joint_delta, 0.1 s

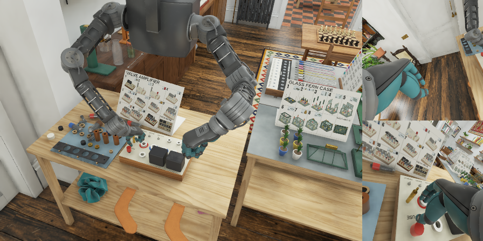R joints 69 16 -124 78 -56 52 73, 324 -32 914, -4 -3 -100, -86 52 2, 40, tips 13 20 124, 24 75 125, 6 75 125, -10 40 66. L joints 61 42 -30 61 84 -89 -54, 651 371 1289, 2 -5 -100, -49 87 -5, 4, tips 15 -33 124, 16 -61 125, 7 -43 74, -10 -40 66. Torso joints 598. Base. Camera 1247 519 1936, -74 -24 -63, -33 94 3

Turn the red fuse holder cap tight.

R519508504518502507510515t499486500i500500500m500500500r500500500 L501499500498500500499501t500500500i499501500m500500500r500500500 B500500500
